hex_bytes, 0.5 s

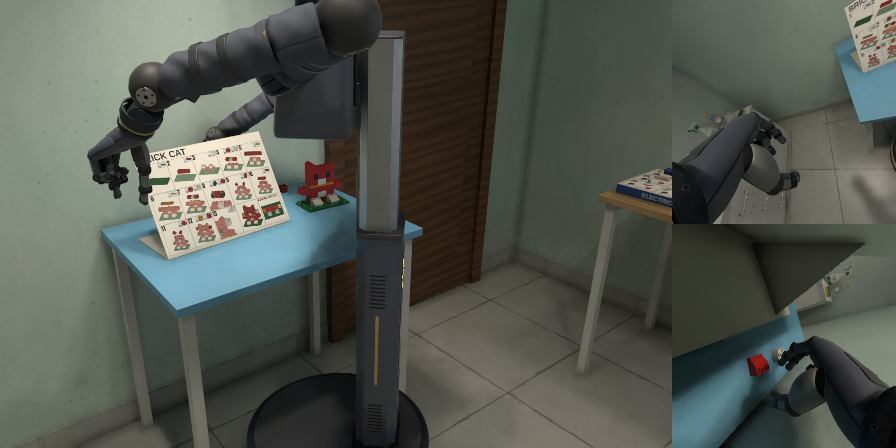R -495 666 1810, -38 91 18, -42 0 -91, 41, tips 15 20 124, 24 76 125, 6 77 125, -10 40 65, -21 39 59. L -362 349 969, 0 100 0, 88 0 -48, 31, tips 15 -15 124, 15 -78 125, 6 -43 74, -10 -40 66, -21 -40 59. Base. Camera 722, 0 39 92, 100 1 0

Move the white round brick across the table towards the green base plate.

774B1D89F867A149367D0800800800800800800800800800800800800800800800800800800800800800ADE800800800800800800800800800800800800800800800800800800
